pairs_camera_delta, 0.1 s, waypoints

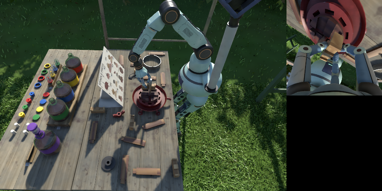R 19 -85 1344, 31 73 61, 3 -65 76, 25, tips 0 -27 147, 12 12 143, -13 12 143. Base. Camera 1165, 3 -61 -79

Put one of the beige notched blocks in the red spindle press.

position x=+5 y=+10 z=+6 rotation rx=-0.2 ry=+0.4 rz=-0.3 grip=-16 thumb thumb_x=+0 thumb_y=+11 thumb_z=-4 index index_x=-1 index_y=-6 index_z=-1 middle middle_x=+2 middle_y=-6 middle_z=-2 | base forward=+0 left=+0 turn_left=+0.0
